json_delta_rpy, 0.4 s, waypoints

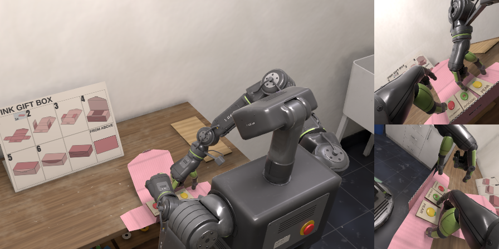R 423 -12 25, -3 -2 -100, 2 100 -2, 46, tips 15 5 125, 15 88 125, 6 44 74, -10 40 66, -21 39 60. L 404 96 95, 51 -14 -85, -82 21 -53, 45, tips 15 -6 124, 15 -88 125, 7 -44 74, -10 -40 66, -21 -40 59. Base. Camera -503 637 1166, 66 -46 -60, -54 -84 5

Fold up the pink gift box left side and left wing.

{"right": {"position": {"x": -1.1, "y": -2.3, "z": -7.8}, "rotation": {"roll": -1.6, "pitch": 0.2, "yaw": 0.1}, "grip": 0.46, "thumb": {"thumb_x": 0.4, "thumb_y": -0.6, "thumb_z": 0.1}, "index": {"index_x": 0.3, "index_y": -4.0, "index_z": 0.5}, "middle": {"middle_x": 0.0, "middle_y": 0.1, "middle_z": 0.0}, "ring": {"ring_x": -0.1, "ring_y": 0.1, "ring_z": -0.1}, "little": {"little_x": 0.4, "little_y": 0.0, "little_z": -0.3}}, "left": {"position": {"x": -24.4, "y": 40.2, "z": 3.3}, "rotation": {"roll": 1.2, "pitch": 2.1, "yaw": -17.2}, "grip": 0.27, "thumb": {"thumb_x": 0.0, "thumb_y": -11.1, "thumb_z": 0.1}, "index": {"index_x": 0.0, "index_y": 13.4, "index_z": -0.4}, "middle": {"middle_x": 0.0, "middle_y": 0.0, "middle_z": 0.1}, "ring": {"ring_x": 0.0, "ring_y": 0.0, "ring_z": 0.4}, "little": {"little_x": 0.1, "little_y": -0.2, "little_z": -0.4}}}
